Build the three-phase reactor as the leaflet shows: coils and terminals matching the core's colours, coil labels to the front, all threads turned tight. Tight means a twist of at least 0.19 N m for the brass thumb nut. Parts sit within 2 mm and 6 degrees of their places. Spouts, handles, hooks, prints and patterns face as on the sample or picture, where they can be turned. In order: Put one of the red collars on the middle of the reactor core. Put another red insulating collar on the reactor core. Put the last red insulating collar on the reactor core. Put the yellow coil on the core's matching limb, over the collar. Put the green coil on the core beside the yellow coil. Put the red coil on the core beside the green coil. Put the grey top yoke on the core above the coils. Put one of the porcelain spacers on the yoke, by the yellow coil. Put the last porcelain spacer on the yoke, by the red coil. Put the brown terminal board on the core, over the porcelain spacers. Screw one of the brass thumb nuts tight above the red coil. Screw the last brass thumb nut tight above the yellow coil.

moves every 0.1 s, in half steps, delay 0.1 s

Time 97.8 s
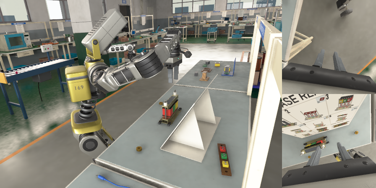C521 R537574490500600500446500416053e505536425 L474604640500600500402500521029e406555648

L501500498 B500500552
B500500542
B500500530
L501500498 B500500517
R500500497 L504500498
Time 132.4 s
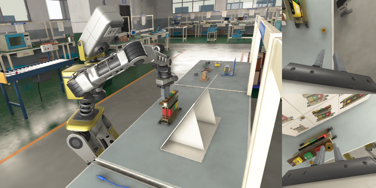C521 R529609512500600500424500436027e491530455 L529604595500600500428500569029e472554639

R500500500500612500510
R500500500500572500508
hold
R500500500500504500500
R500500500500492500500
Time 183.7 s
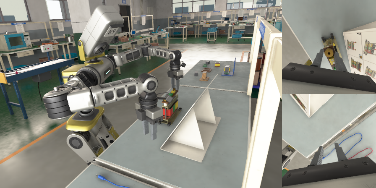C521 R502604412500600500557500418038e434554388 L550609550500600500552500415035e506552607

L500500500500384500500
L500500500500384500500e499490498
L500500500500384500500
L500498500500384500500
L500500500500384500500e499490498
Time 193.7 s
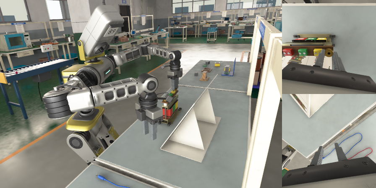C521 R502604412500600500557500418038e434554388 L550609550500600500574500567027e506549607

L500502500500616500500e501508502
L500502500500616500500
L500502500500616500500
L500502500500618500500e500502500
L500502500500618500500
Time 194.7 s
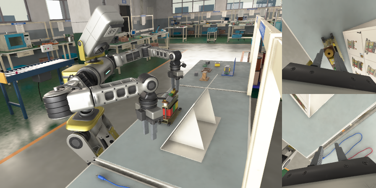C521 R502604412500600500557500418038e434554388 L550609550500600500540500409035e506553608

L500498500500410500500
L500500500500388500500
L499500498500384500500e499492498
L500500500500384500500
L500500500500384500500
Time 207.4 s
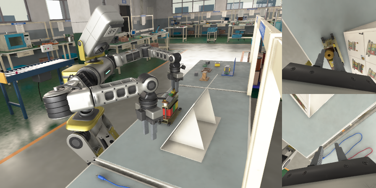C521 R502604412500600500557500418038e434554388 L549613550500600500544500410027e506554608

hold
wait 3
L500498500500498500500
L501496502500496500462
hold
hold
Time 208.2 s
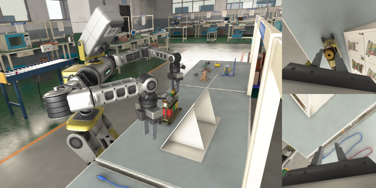C521 R502604412500600500557500418038e434554388 L549612550500600500545500411036e506554608

hold
L500498500
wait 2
L500498500500504500500
L500498500500510500500
L500498500500512500500
L500498500500512500500
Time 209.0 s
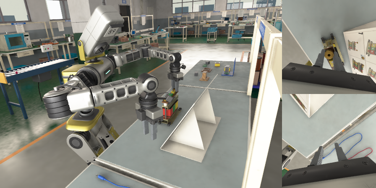C521 R502604412500600500557500418038e434554388 L550612550500600500542500409027e506554608

L500498500500510500500
hold
hold
hold
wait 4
L498496501500502500511
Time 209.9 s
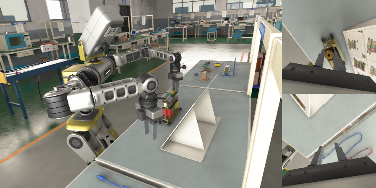C521 R502604412500600500557500418038e434554388 L550612550500600500538500408027e506554608

hold
hold
L500502500
hold
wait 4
L500502500
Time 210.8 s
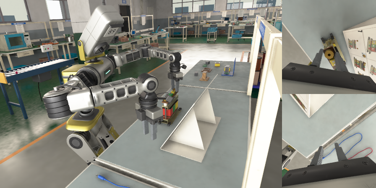C521 R502604412500600500557500418038e434554388 L550612550500600500538500407038e506554608

hold
hold
hold
L500478500
L498456504
L492450527
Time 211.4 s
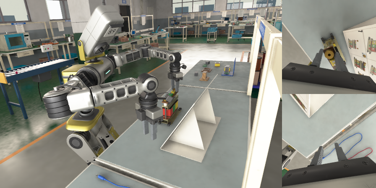C521 R502604412500600500557500418038e434554388 L550611550500600500538500407038e506553608

L484460559
L477470585e455492562
L473480597e445496568
L472484603
L473486600
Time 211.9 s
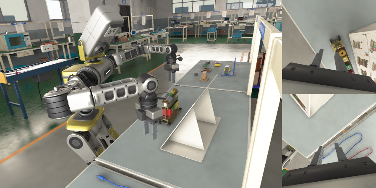C521 R502604412500600500557500418038e434554388 L545601566500600500538500407038e497551620

L478488582
L484490559
L492494532
hold
hold
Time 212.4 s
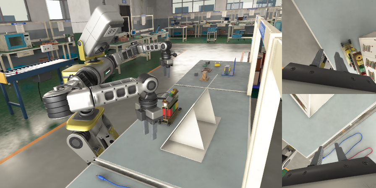C521 R502604412500600500557500418038e434554388 L540598585500600500537500407038e485553631

hold
hold
hold
hold
hold
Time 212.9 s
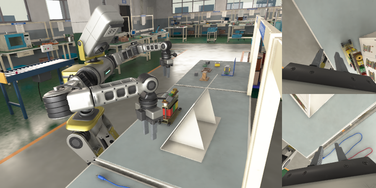C521 R502604412500600500557500418038e434554388 L540598585500600500538500407038e485553631

hold
hold
hold
hold
hold
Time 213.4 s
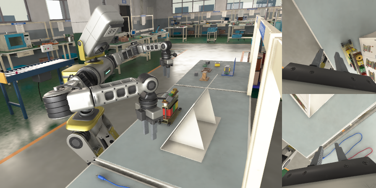C521 R502604412500600500557500418038e434554388 L540598585500600500538500407038e485553631

done
